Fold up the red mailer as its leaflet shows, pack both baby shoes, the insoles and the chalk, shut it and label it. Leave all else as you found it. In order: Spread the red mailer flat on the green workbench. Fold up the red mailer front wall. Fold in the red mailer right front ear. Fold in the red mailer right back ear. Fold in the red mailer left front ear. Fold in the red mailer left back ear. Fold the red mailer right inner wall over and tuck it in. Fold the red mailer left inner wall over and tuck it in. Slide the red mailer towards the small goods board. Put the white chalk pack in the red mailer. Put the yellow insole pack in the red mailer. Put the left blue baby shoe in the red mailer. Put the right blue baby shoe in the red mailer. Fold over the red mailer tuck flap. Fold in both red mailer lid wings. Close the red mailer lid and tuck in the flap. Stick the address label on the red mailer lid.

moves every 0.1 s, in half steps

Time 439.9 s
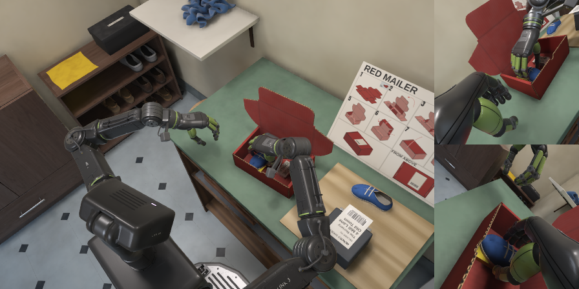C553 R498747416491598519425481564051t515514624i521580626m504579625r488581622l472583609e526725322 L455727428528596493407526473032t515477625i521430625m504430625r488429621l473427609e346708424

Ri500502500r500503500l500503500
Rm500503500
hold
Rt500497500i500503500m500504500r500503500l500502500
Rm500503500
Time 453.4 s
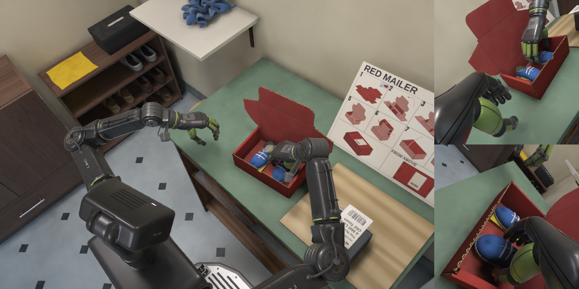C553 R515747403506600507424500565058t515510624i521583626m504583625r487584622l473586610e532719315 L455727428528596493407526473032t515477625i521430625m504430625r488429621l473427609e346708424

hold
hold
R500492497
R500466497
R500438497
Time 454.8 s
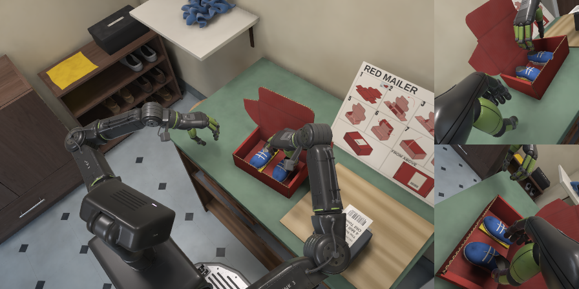C553 R516730403506600507424500566062t515508624i521585626m504585625r487586622l473588609e532709317 L455727428528596493407526473032t515477625i521430625m504430625r488429621l473427609e346709424

R515498484500504500500 L521498495500504500500 B499500511
R519498479500506500500 L527496492500506500500 B499499515
R524498476500508500500 L531496490501508499500 B499499518
R527498473500508500500 L534498490503508500500 B498500519
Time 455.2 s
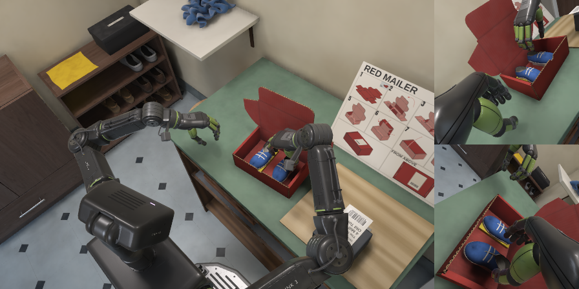C553 R516730403506600507425500566062t515508624i521585626m504585625r487586622l473588609e534710317 L456727428529596493407526473032t515477625i521430625m504430625r488429621l473427609e347712425

R527498473500508500500 L534498490501508501500 B498500520
R524498473500506500500 L532498491500508500500 B498499519
R523498475500506500500 L529498492500506500500 B498499518
R522498479500506500500 L527498492500506500500 B499500515
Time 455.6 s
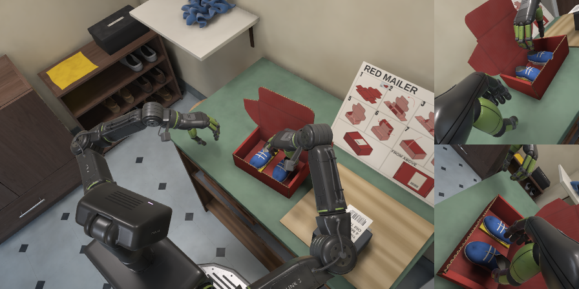C553 R516731403506600507425500566062t515508624i521585626m504585625r487586622l473588609e536711317 L455727428528596493407525473032t515477625i521430625m504430625r488429621l473427609e348715424

R515496484500504500500 L520496493 B499500512
R509498490500504500500 L513498495500502500500 B499500508
R504498493
hold
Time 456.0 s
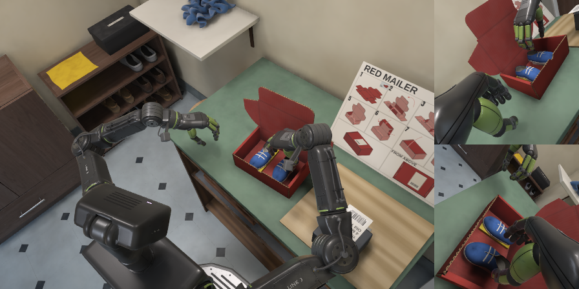C553 R515730403506600507425500566062t515508624i521585626m504585625r487586622l473588609e537712318 L455727428528596493407525472032t515477625i521430625m504430625r488429621l473427609e349716424

L501496499
hold
hold
L500498497
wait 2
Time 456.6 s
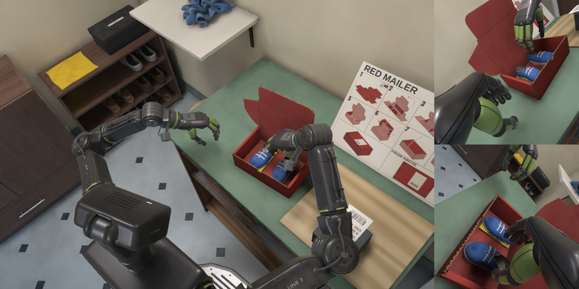C553 R516730403506600507425500566062t515508624i521585626m504585625r487586622l473588609e537712318 L455727428528596493407525473032t515477625i521430625m504430625r488429621l473427609e349716424

R500482497504514504500t500503500m500499500r500499500l500499500
R500464497506528508500t500508500i500497500m500498500r500497500l500498500
R501458496508532510500t500504500i500499500m500499500
R500458497508532510500t501511499i499494500m500496500r500497500l499497500
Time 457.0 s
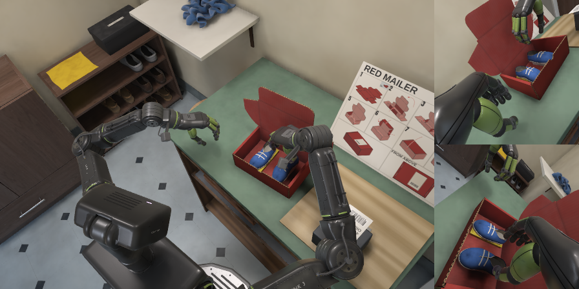C553 R516725403503599510437494577055t515514624i521584626m504584625r487584622l473586610e538711314 L455727428528596493407525473032t515477625i521430625m504430625r488429621l473427609e349716424

R500458497508534510500t500501500i500499500m500499500
R498458496508534510500t500508499i500496499m500497499r500498500l500497500 L505498494499498499500t500499500r500502500l500501500
R498460496508532510500t499495500i500499500m500498500r500498500 L530500476495488493500t501494499i500502500m500501500
R500460497508532510500t500498500i500499500m500500501r500497500l500498500 L556502456491476489500t500497500m500502500r500503500l500502500
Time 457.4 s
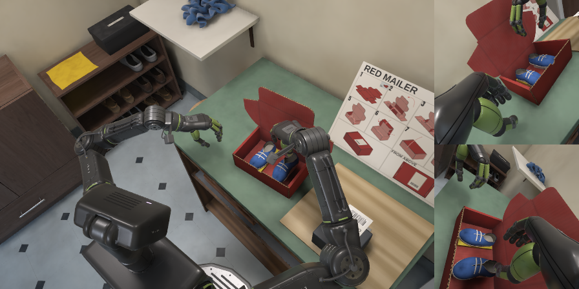C553 R515715403498599516462485591048t515517624i521580625m504581625r487581622l473582610e540708310 L460727425532595493410528466028t515474624i521431625m504431625r488431621l473428609e351716424

R501460496508532510500t500496500i500499500m500498500r500498500 L568502446488472486500t501493498i500503499m500502499
R500460497508532510500i500499500m499500500r500497500l500498500 L571502446487472485500t500499500i500502500m500503500r500502500l500503500
R497460497508532510500t500505500i500497500m500498500 L570502444487470485500t500495499i500503500m500502500
R498460496506532508500t500502500i500497500m500496500r500497500l500498500e502474489 L568504446488470484500t499501501m500503501r500502500l500503500
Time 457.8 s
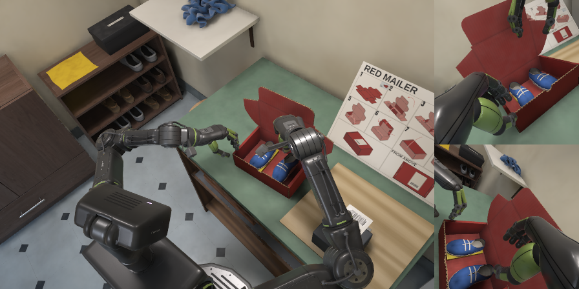C553 R515707404496598521484478596048t515516624i521579625m504580625r487578622l473580610e541705308 L474728415542590491421531447022t515471624i521434625m504433625r488433621l473431609e367722429

R498460496506534508500t500508500i500495500m500497500 L568502446488470484500t500494498i500503499m500502499
R497458497508534510500t500501500i500497500m500496500r500498500l500497500 L566506449488472486500t500500501i500502500m500503500r500503500l500503500
R497460497508532510500t500506500i500496500m500498500 L546522464492482490500t501494498i500503499m500502499
R497460497508532510500t500499500i500499500m500497500r500498500l500498500 L525542479497490494500t500501502i500502501m500503501r500504500l500504500
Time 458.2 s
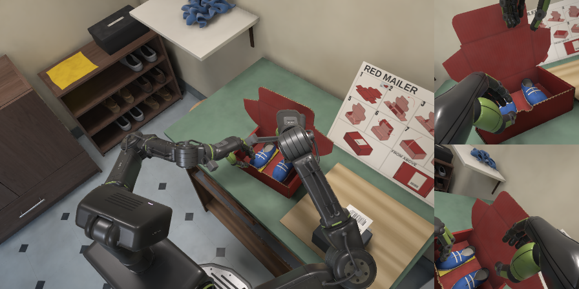C553 R515699403496596527511473596039t515521624i521574625m504576625r487576622l473578610e541699307 L488731405552585493436534431016t515468623i521437625m504436625r488436621l473434609e387729429

R494460497508532510500t500504500i500497500m500499500r500498500l500498500 L507548490t500498500i500501500m500501500e501528490
R496460499506532508500t500499500i500499500m500497500r500497500l500497500 L498544496t501488496i500506498m500504498e485522492
R497460500506532508500t500504500i500497500m500499500 L497526500t500496499i500502499m500502499e488514495
R499460501508532510500t499500500i500499500m500497500r500497500l500498500 Lt501489496i500506498m500504499e496506499
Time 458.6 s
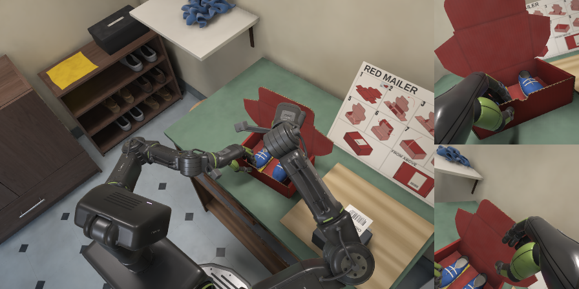C553 R515689404497594534539469587033t515524624i521571625m504573625r487573622l473575610e539693308 L489740404554584493438534430005t516460622i520441624m504440624r488438621l473437609e386734428

R504458504508534510500t500505499i500497499m500499499 Lt499505502i500496501m500498501r500503500l499503500
R509458511506532508500t500499500i500499500m500497500r500498500l500498500 Lt500497499i500501500m501500500l499502500
R523458529505528507500t500503500i500498500m500499500 L499498499t501490497i500504499m500502500r500503500l500503500
R539462546506522505500t500499501m500497501r500498500l500498500 Lt501490496m500503499r500498500l500498500
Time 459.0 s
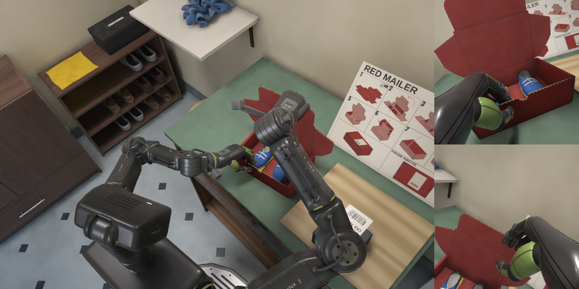C553 R519680409500592539559469574029t515525624i521569625m504571625r488571622l473573610e536686313 L489740404553584494438534430001t516457621i521442624m504441624r488441621l472439609e386734428

R548480557503512503500t500505500i500498500m500499500r500499500 Lt501493498r500502500l500502500
R545498557t500502500i500497500m500496500r500497500l500496500 L501498499t500498500i500503500m500501500r500503500l500503500
R527520544t501508498i500496499m500498499r500497500 Lt500502501i500501500m500499501
R508536527t500502500i500496500m500495500r500495500l500496500 Lt499503501
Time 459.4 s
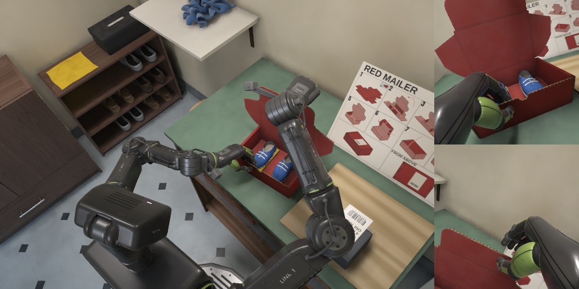C553 R526682420500592539562469572021t516530623i521566625m504567625r488567622l473569610e531686321 L489740404554584494438534429001t516458622i521442624m504442624r488444621l472442609e386734428

R501544517t500504499i500498500m500499500l500497500 Lt499503501r500502500l500502500
R501542514t501514496i500493498m500496499e504520504 Lt499504501i500500501l500501500
R499524507t500503500i500498500m500499500e503510500 Li500499501
R499506501t501510497i500494499m500496499 Lt500507502i500497501m500497501r500493500l500493500
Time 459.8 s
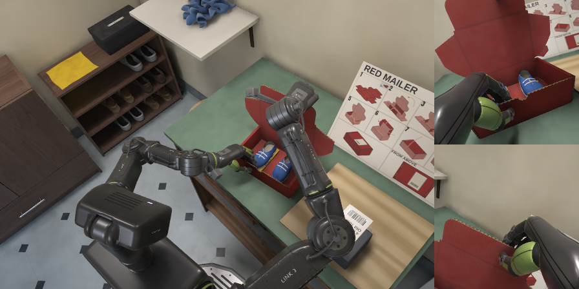C553 R527689423500592540562469572010t516538622i521561624m504564625r488564622l473567610e532690321 L489740404553584493438534429006t515462623i521441625m504441624r488445621l473443609e386734428

Rt502515494i500491497m500494498 Li500498500
Rt499492502i500503501m500500501 Ll500495500
Rt498486504i500506502
Rt498483505i500507502
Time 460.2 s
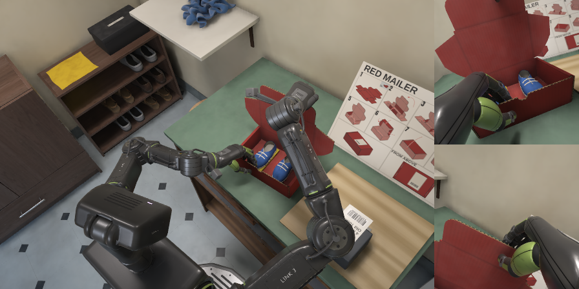C553 R527689423500592540562469572012t515535623i521562625m504563625r488564622l473567610e532690321 L489740404553584493438534430013t515467625i521439625m504439625r488438621l473437609e386734428

Rt499493502i500503501m500501500
Rt500499500i500501500
Ri500499500
R500496497t501505499i500498499r500498500l499497500 Lt500498499r500502500l500502500
Rt501510498i500495499m500498500 Lt500493498i500502499m500502499
Rt500502500i500499500m500499500r500498500 Lt500498500i501500500m500501500r500502500
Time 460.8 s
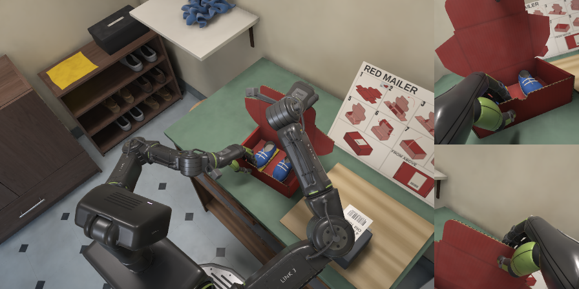C553 R527689423500592540562469572012t515535624i521561625m504563625r488563622l472564610e532690321 L489740404553584493438534430009t515464623i521440625m504440625r488440621l473438609e386734428

Rt501508498i500495499m500497499 Lt500493498i500503499m500502499
Rt500499500i500501500m500499500 Lt501487495i500507498m500503499
Rt500497500i500500501 Lt502482493i499509497m500505498
Rt499496501i500502501m500501501r500498500l500498500 Lr500504500l500504500
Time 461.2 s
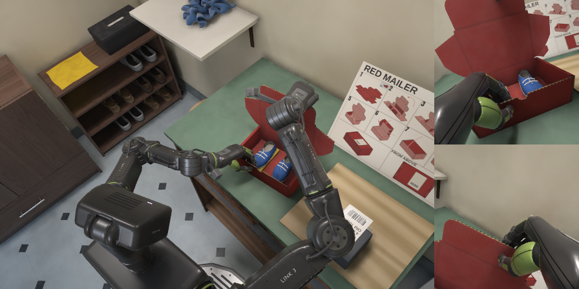C553 R527689423500592540562469572012t515534623i521562626m504562625r488562622l472564610e532690321 L489740404553584493438534429000t516456621i521442624m504443624r488440621l473439609e386735428

Rt500506499i500496499m500499500 Lt503479489i499514494m500506497
Rt500500501i500498500m500499500r500498500 Lt503478489i499516494
Rt501509497i500493498m500496498 Lt503479490r500502500l500502500
Rt500499500i500501500m500499500 Lt502481491m501506498
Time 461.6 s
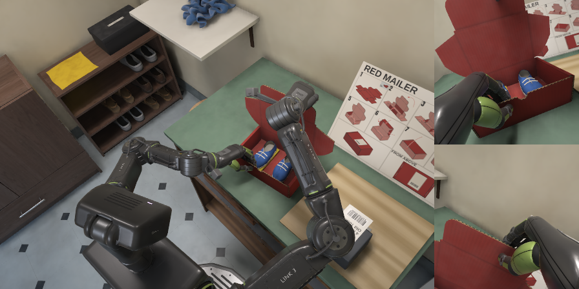C553 R527689423500592540562469572004t516539623i521557624m504559624r488560622l472562610e532690321 L489740404553584493438534429000t516454621i520442625m503443624r487444622l473443609e386735428

Rt501509497i500496498m500497499 Lt502482491r500502500l500502500
Rt502517494i499492497m500496499r500495500l500495500 Lt503479489i500518492m501507497r501505498
Rt503528487i499485494m501492497 Lt503478488
Lt503477488i500519492m500508497l500502499
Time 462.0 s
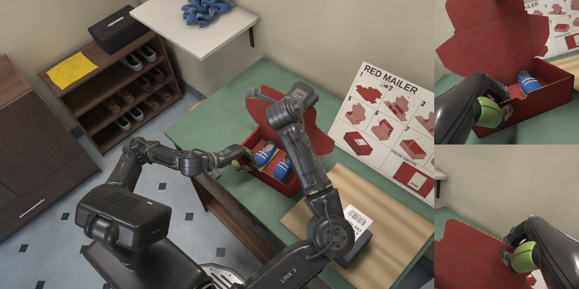C553 R527689423500592540562469572000t516544621i521557624m504556624r488556622l472558610e532690321 L489740404553584493438534430000t516454621i519442625m504444624r488445621l472444609e386735428

R497496497i499482493m500493497r500497500l500497499
Ri499481492r501494498l501497499 L499500499
Rt503523488m500492497l501497499 L499506499
R497498494504502498500t503524487 L499512499
